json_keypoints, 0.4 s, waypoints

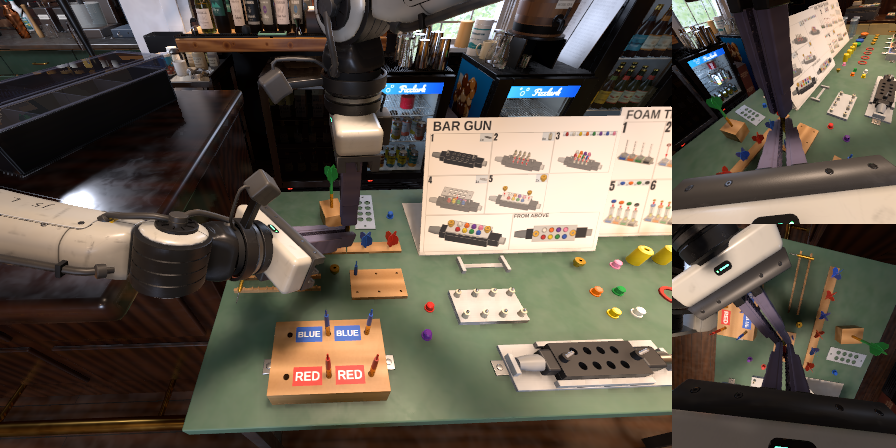R 472 -12 1066, 0 0 -100, 99 10 0, 6. L 466 -5 1021, 59 -63 -50, -73 -68 0, 7. Base. Camera 152 2 1351, 72 1 -69, 2 -100 0
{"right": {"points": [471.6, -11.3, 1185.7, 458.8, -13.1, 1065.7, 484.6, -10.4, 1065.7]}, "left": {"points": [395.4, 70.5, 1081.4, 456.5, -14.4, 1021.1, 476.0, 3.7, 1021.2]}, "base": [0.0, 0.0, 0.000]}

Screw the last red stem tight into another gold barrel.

{"right": {"points": [471.7, -11.3, 1185.7, 453.8, -13.6, 1065.7, 489.6, -9.9, 1065.7]}, "left": {"points": [395.6, 70.4, 1081.4, 459.2, -12.2, 1021.0, 473.8, 1.5, 1021.1]}}
